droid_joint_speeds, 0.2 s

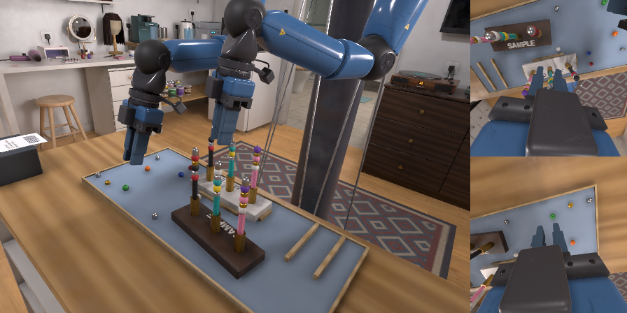R joints -5 13 79 -2 -74 9, 582 -179 94, 29 -1 -96, -6 -100 -1, 19. L joints -29 11 97 -2 -99 5, 486 -1 178, 15 -5 -99, -40 -92 -1, 23. Torso joints 801. Base. Camera 892 354 404, -71 -55 -45, -64 77 7

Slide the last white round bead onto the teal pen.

[0.37, 0.37, -0.80, 0.11, 0.44, -0.38, 0.80, -0.14, 0.45, -1.01, 0.01, 0.35, 0.10, 0.76, 0.000, 0.000, 0.000, 0.00]
